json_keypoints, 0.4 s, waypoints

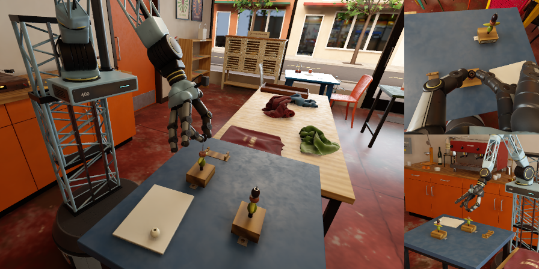R 774 -11 172, 60 -4 -80, -2 -100 3, 14, tips 0 -19 176, 30 113 166, 0 18 178, -30 105 171. Camera 1097 -504 472, -49 74 -46, 82 57 6
{"arm": {"points": [701.9, -7.0, 268.2, 774.1, 5.7, 171.7, 773.4, -28.1, 172.7], "thumb": [0.0, -19.5, 176.1], "index": [30.3, 113.5, 166.5], "middle": [0.0, 17.7, 178.4], "ring": [-30.3, 105.4, 170.7]}}

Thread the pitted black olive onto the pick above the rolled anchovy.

{"arm": {"points": [702.1, -7.1, 257.3, 774.2, -1.3, 161.0, 773.8, -21.4, 161.6], "thumb": [0.0, -14.9, 174.9], "index": [30.3, 114.4, 166.0], "middle": [0.0, 10.5, 176.2], "ring": [-30.3, 105.5, 170.6]}}
